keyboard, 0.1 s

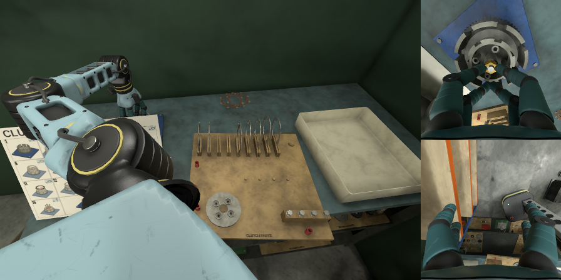R 448 370 -391, 0 100 0, -98 0 -21, 112, tips 19 -66 131, 19 66 131, -19 66 131, -19 -66 131. L -291 546 580, 6 100 -4, 41 1 91, 12, tips 19 14 130, 19 -14 130, -19 -6 131, -19 4 131. Base. Head 59 49. Camera 642, 0 76 65, 100 0 0

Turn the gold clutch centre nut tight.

L> a1 s1 e3 x12
